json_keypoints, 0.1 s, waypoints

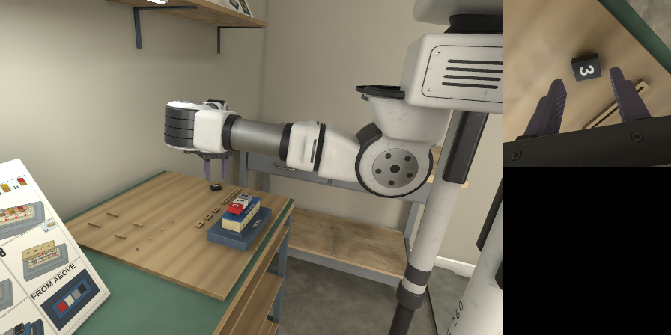R 729 -308 64, 0 1 -100, -58 -81 0, 48. Base. Camera 275 495 450, 35 -87 -36, -92 -39 5
{"arm": {"points": [729.1, -309.1, 184.0, 748.5, -280.8, 64.2, 709.1, -335.7, 63.9]}, "base": [0.0, 0.0, 0.000]}

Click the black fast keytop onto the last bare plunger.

{"arm": {"points": [730.0, -309.4, 172.9, 750.4, -281.8, 53.1, 710.7, -336.4, 52.7]}, "base": [0.2, -0.4, 0.000]}
